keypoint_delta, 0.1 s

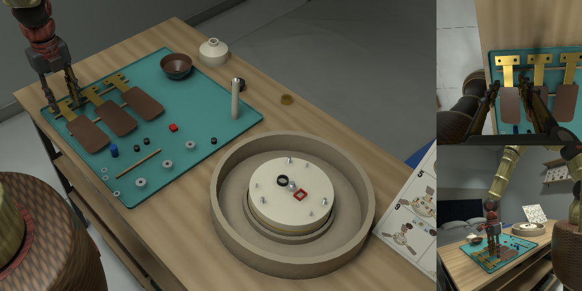R -428 799 892, 1 100 -1, 74 0 67, 46. Base. Camera 868, -1 74 67, 100 1 0

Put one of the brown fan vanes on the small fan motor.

R502511499497500503497500503 B500500500
